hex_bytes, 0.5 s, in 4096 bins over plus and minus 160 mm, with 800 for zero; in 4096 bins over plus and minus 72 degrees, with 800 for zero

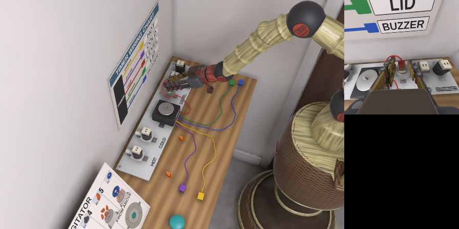R -4 1282 1065, -75 59 29, 38 2 92, 38. Camera 1385, 0 82 57, 100 0 0

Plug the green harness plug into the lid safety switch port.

7388D03A27A2732618C07
